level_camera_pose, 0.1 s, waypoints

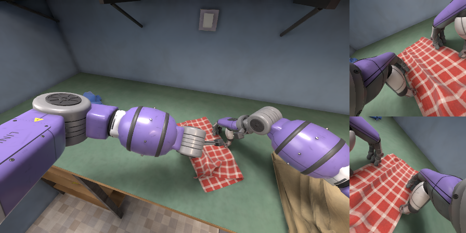R 198 477 386, -5 100 -1, -41 -1 91, 55, tips 15 11 124, 21 82 125, 4 82 125, -13 83 122. L 56 478 336, 10 99 4, 19 2 -98, 56, tips 15 -11 124, 21 -82 125, 3 -83 125, -13 -82 121. Base. Head 8 42. Camera 495, 0 67 74, 100 0 0
R550619347495600499459499591055t500500500i500500500m500500500r500500500 L514619334510599504519502402056t500500500i500500500m500500500r500500500 B500500500 E500500

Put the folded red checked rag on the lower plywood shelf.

R550620347494600499458498591056 L514620334510599504519502402055t500499500 E499499
